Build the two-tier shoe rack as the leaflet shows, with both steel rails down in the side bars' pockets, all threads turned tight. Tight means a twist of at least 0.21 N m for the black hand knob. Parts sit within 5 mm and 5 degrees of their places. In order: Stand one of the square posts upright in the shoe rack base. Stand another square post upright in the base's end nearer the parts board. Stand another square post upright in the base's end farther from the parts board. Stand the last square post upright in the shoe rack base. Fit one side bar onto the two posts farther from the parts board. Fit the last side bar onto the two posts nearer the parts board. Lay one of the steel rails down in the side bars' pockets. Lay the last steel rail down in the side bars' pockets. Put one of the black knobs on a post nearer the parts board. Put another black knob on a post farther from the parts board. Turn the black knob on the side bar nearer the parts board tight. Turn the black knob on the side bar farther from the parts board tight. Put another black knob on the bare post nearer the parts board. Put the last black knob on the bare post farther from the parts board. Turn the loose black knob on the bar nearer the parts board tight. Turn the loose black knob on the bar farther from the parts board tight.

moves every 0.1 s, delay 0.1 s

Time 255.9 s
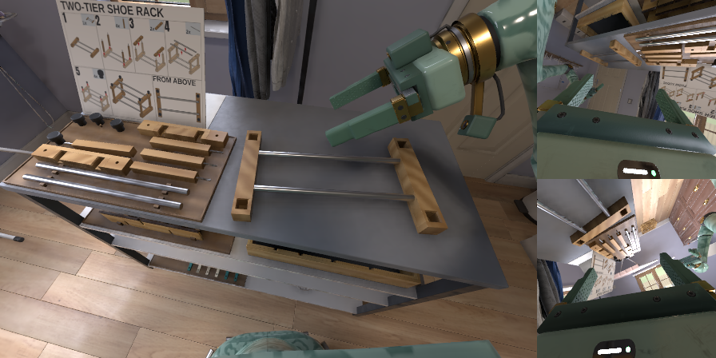C553 R522549311421561506474476406110e611565282 L409551272570552549439506579110e379581204

hold
R500497499e502496499 L500497499
R500492499e506486496 L500492499e499489494
R500485498e508476493 L500486498e498480489
R501478498501500500500e508469492 L500479498501500500500e497474488
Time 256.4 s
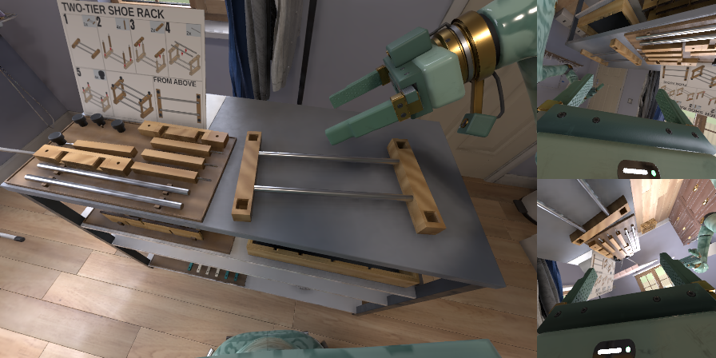C553 R522549312421561506474476406110e612562282 L409551273570552549439506579110e378580203

R500473498e506466493 L501474498e495471492
R500473500e504467494 L500473499e495471495
R500474500e502469494 L500474500e496472495
R500477500e502472493 L500477500e497473495
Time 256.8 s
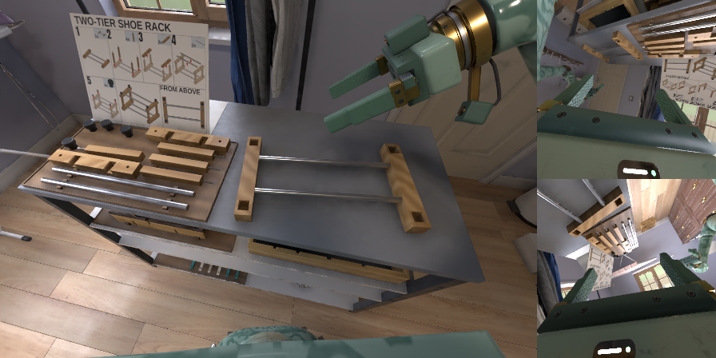C553 R522547316421561506474477406110e614558284 L409549277570552550439505579110e376577205

R500478499e502473493 L500478500e498475495
R501477500e502472494 L500477500e497474495
R501479500e502474494 L500479500e498476495
R500480500e501475494 L500480500e498476495
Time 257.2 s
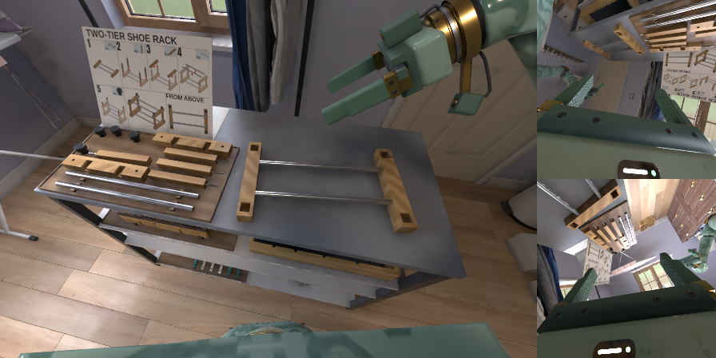C553 R522547320421561506475477406110e614555285 L409549281570552550440505579110e375575207

R500480500e501475495 L500479500e498476496
R500480500e501476495 L500479500e498477497
R500480500e500476495 L500481500e499478496
R500479500e500475495 L500479500e498476496
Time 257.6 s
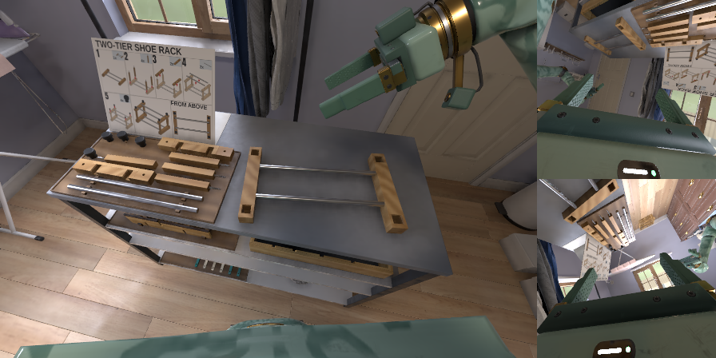C553 R521547323421561506475477406110e614554286 L409550284570552550439506579110e374574208

R500481500e501475495 L500480500e498476496
R500486500e502478494 L500485500e500479495
R500492501499500500500e502484495 L500492501499500500500e501485495
Le500493497
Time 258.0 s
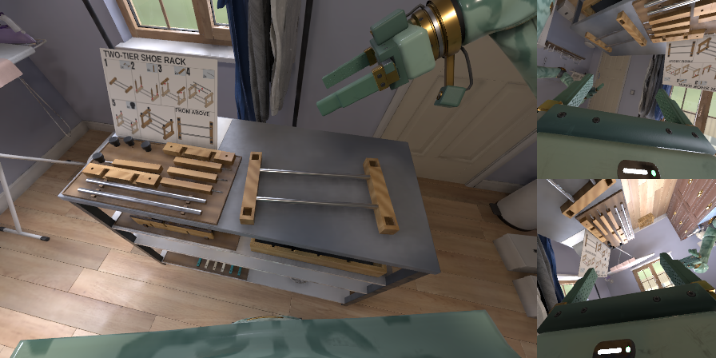C553 R521550326421561506475476406110e615553287 L409552287570552549440506579110e373574209

hold
hold
hold
hold
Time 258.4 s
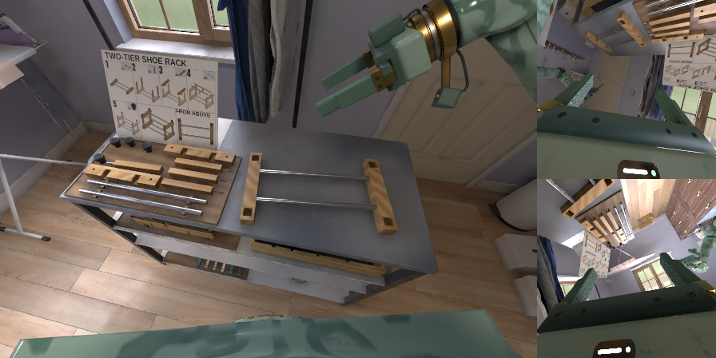C553 R521550327421562506474476406110e615553287 L409552287570552549439506579110e373574209

R506507498487506506497 L512496504491504488496
R513514496473512513493 L523491509481507475491
R519519497462517518500 L528488514471508467500
R522520497458519519495 L527487515464507464495
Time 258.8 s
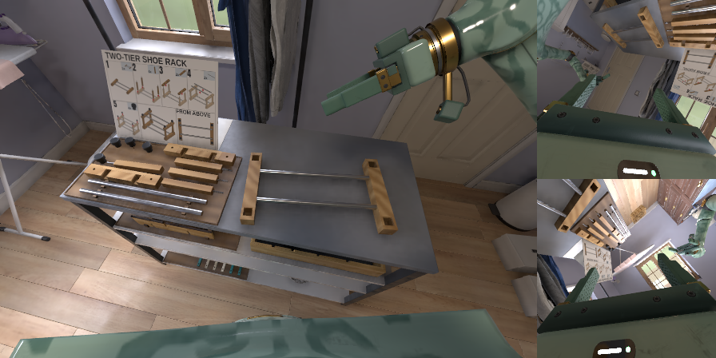C553 R526554325413550500468444424103e618560279 L416549290586539532453541578101e370571216

R523520497455520519500 L523488518459505463500
R523520498455520519496 L519492521457502464495
R522520500455519519500 L516498523456499466500
R522522502454519519495 L515504526454497467495e511521510
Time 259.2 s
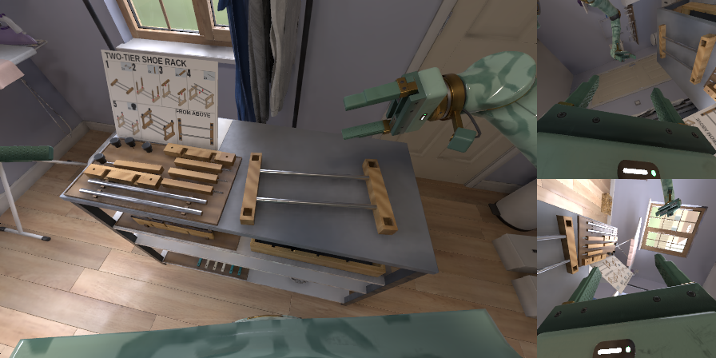C553 R535563325403524503476404485094e625568263 L425546299599503514492593536091e369571224

R520523504455519519500 L514510528454496468500e515526504
R518525505456520519495 L513515530454494468495
R516527506456520519500 L513520531454492469500
R515529508456521520495 L512524531453492469495
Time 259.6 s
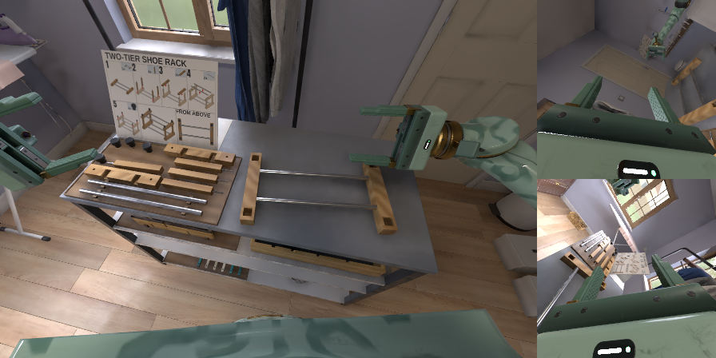C553 R543574327403504523508414550084e627572249 L431553312591472530536589472081e376582225

R512530510457522520500 L511527531453491471500
R510533512457523520495 L510530533452490471494
R508533513457524519500 L508533532452488472500
R505531514458524518493 L506536531452487475493
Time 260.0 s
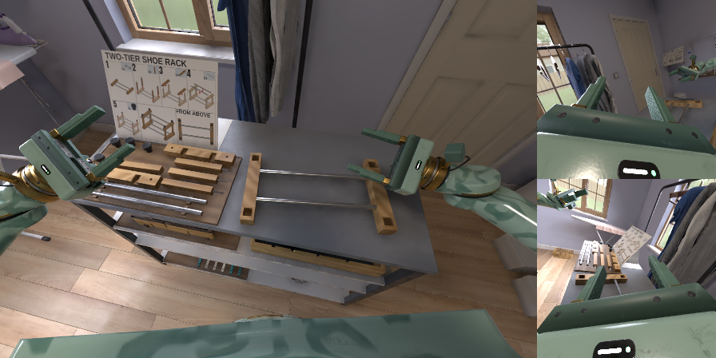C553 R548587332415501553549466580074e627575240 L435565325572469562569532435070e379586221

R502529515457524518500 L504539530450487478500
R498527515458524517495 L502540529450487481494
R495523514460522515500 L498539524453488485500
R494518512464520513494 L493537518457488490496
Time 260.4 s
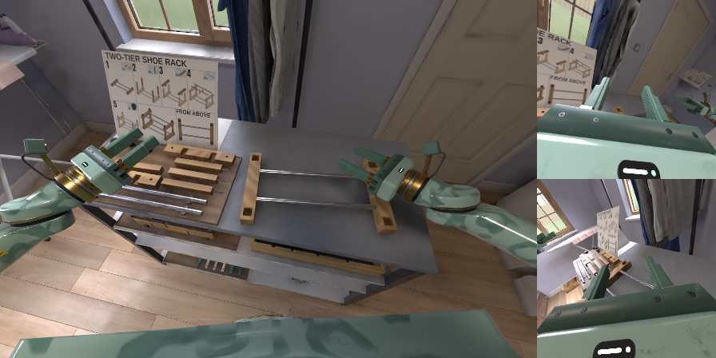C553 R547599338434521572575527561062e629570246 L437581337555504583579467449057e370573228

R493514510467517511500 L487532512462489494500e480449532
R490513507467516510494 L483529508465489496495
R488513506466515509500 L482528503468489495500
R485513504464515508493 L481526500469488495494
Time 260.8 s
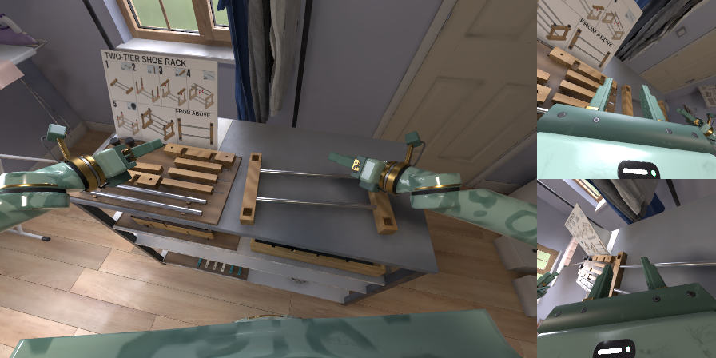C553 R543604342447547571578559520050e628566258 L431594341544542580581443485048e364556239

R482515504461516508500 L479529495466486493500
R478519503457518509493 L477534490461483490493
R475522502455520508500 L477537483457479487500
R471523500453521506496 L478538477454474486497
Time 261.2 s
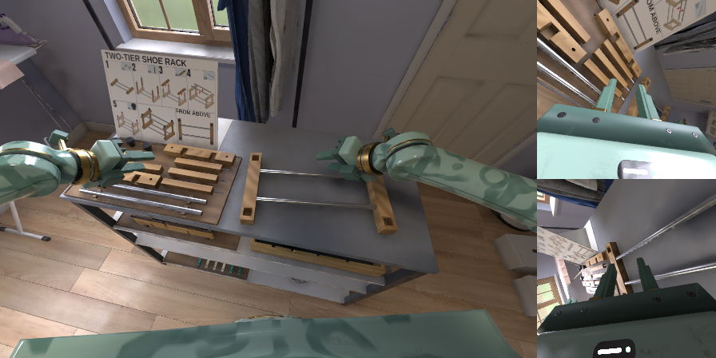C553 R534612343454576546568563463036e617569275 L421608337535574557571439536035e365553244

R473520498458520504500 L481532475459475488500
R479514498467517501500 L485523478467479491500
R488507498480511500500 L491512484479486495500
R495502498
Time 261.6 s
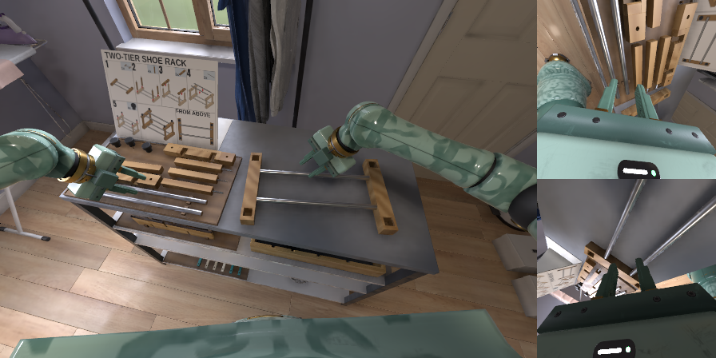C553 R525618343459590516553537424032e604569289 L415618328533591527546460579032e366554248

hold
L501500500
L500500500500500500500
B501504497
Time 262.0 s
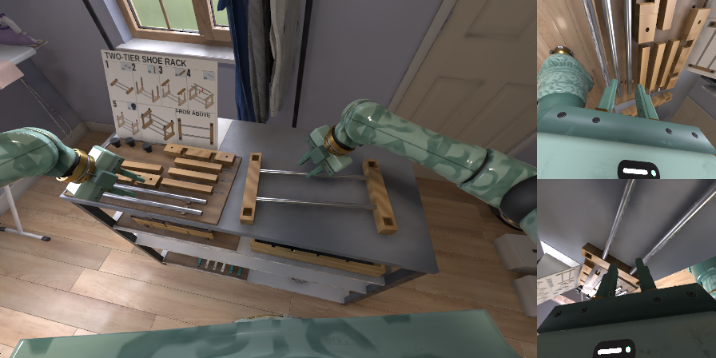C553 R525618343460590515552536423032e604569289 L415618328532591526545461580032e366555249

B505514491
B509527482
B513539474
B517549468
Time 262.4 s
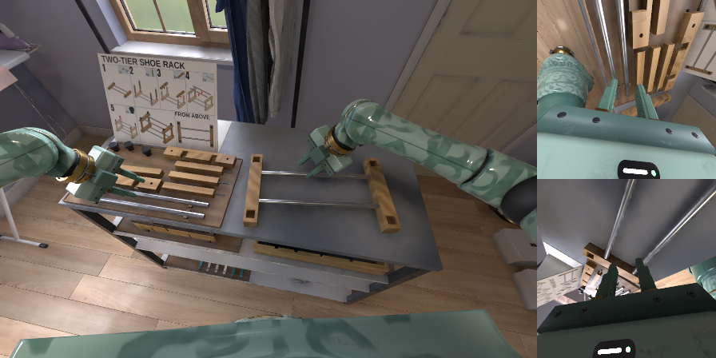C553 R525618343459590515552537423032e603569289 L414618328532591526545461580032e366555249

B520556463
B521560460
B522560459
B522559460
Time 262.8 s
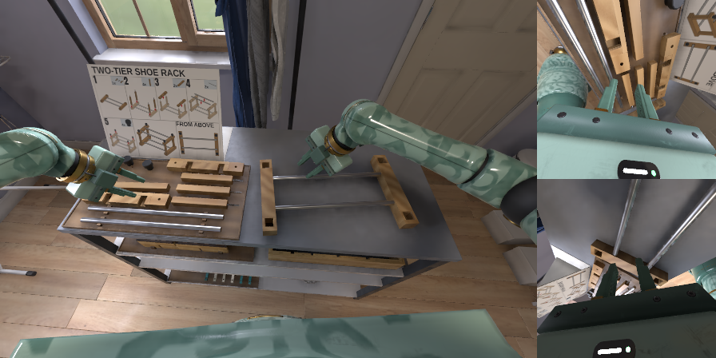C553 R525618343459590515552537423032e604569289 L414618328532591526545461580032e366555249

B519554464
B516547469
B512536477
B508524484
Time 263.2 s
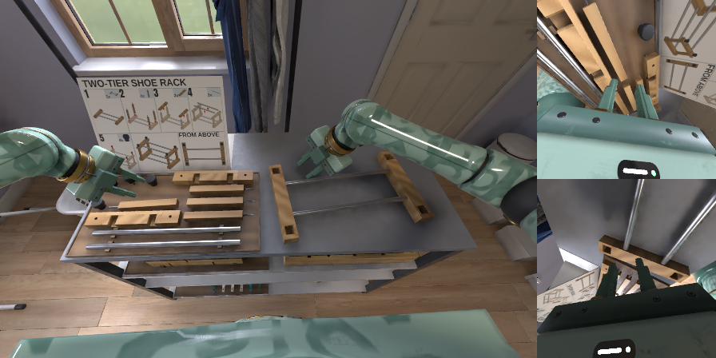C553 R525618343460590515552537423032e604569289 L415618328533591526545461580032e367555249

B503511493
hold
hold
hold
